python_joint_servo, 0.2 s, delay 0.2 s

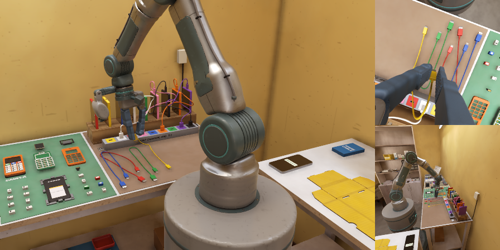R joints -37 27 113 -3 53 14, 387 258 96, -15 -16 -98, -43 90 -8, 14. Torso joints 171. Base. Camera -764 212 622, 91 -11 -39, -11 -99 3
arm.servo_j([-0.648, 0.469, 1.970, -0.051, 0.920, 0.245])
arm.gripper.move(0.014)
torso.move(0.171)
base.move(0.000, 0.000, 0.000)

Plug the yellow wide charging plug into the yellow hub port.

arm.servo_j([-0.678, 0.439, 1.984, -0.117, 0.653, 0.343])
arm.gripper.move(0.000)
